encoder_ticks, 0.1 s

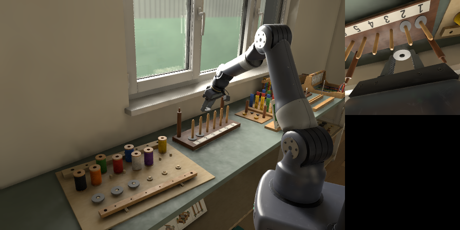R joints 47 42 74 18 42 141, 496 -408 181, 41 -14 -90, 34 94 0, 43. Torso joints 455. Base. Camera 160 793 649, 37 -85 -38, -91 -40 1
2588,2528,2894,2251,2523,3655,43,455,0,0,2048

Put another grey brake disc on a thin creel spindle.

2611,2560,2860,2247,2524,3664,34,455,0,0,2048
